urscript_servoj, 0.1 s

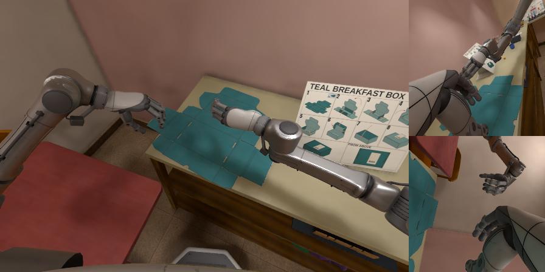R joints 30 45 -56 108 -40 -4 25, 616 -31 197, 89 33 -32, -23 93 30, 45, tips 14 20 134, 25 81 135, 6 82 135, -11 82 131. L joints 18 53 -9 132 89 -71 -16, 495 199 221, 2 -28 -96, -34 90 -27, 45, tips 14 -20 134, 25 -81 136, 6 -81 135, -11 -82 131. Torso joints 771. Base. Head 4 52. Camera 129 6 662, 61 4 -79, 7 -100 0
servoj([0.5281, 0.7906, -0.9811, 1.8842, -0.6956, -0.0745, 0.4431]) # right
rq_move(144) # right
set_thumb([0.014, 0.020, 0.134]) # right
set_index([0.025, 0.081, 0.135]) # right
set_middle([0.006, 0.082, 0.135]) # right
set_ring([-0.011, 0.082, 0.131]) # right
servoj([0.3120, 0.9201, -0.1548, 2.3072, 1.5490, -1.2374, -0.2731]) # left
rq_move(145) # left
set_thumb([0.014, -0.020, 0.134]) # left
set_index([0.025, -0.081, 0.136]) # left
set_middle([0.006, -0.081, 0.135]) # left
set_ring([-0.011, -0.082, 0.131]) # left
set_torso([0.771])
set_base([0.000, 0.000, 0.0000])
set_head([0.0704, 0.9088])

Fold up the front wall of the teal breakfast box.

servoj([0.6876, 0.8508, -1.1914, 1.9767, -0.3712, -0.4081, 0.5975]) # right
rq_move(143) # right
set_thumb([0.013, 0.020, 0.134]) # right
servoj([0.3000, 0.8607, -0.2130, 2.2923, 1.5558, -1.2339, -0.4007]) # left
rq_move(144) # left
set_torso([0.772])
set_base([0.000, 0.000, -0.0001])
